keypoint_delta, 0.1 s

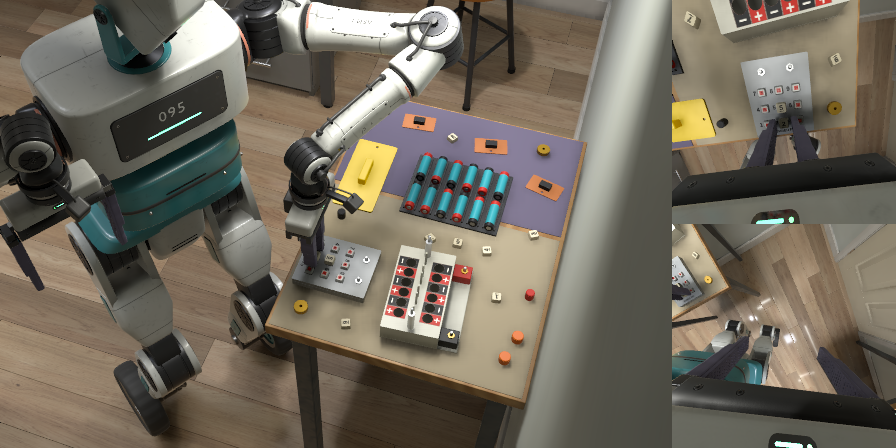R -408 1090 761, 0 100 0, -80 0 -59, 128. L -64 1343 943, 0 100 0, -32 0 -95, 27. Base. Camera 1384, -1 80 60, 100 2 0

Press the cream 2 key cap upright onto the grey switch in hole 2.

R500500500 L500500500499499495502500505 B500500500
